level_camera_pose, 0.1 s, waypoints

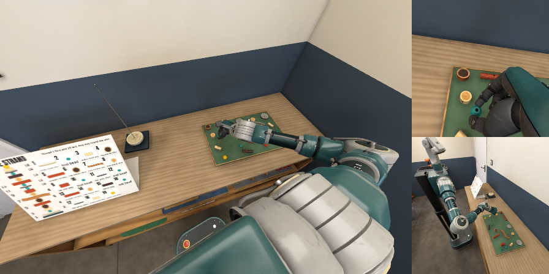R 70 591 429, -38 93 2, 6 0 100, 5, tips 15 32 125, 15 61 125, 6 44 71, -10 40 63, -22 40 57. Base. Head -28 55. Camera 688, 0 82 58, 100 0 0
R518648357462593502506500600005t500500500i500500500m500500500r500500500l500500500 B500500500 E500500

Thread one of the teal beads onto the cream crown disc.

R506638358462593499499501600000t500504499i500496500l500499501 B500501500
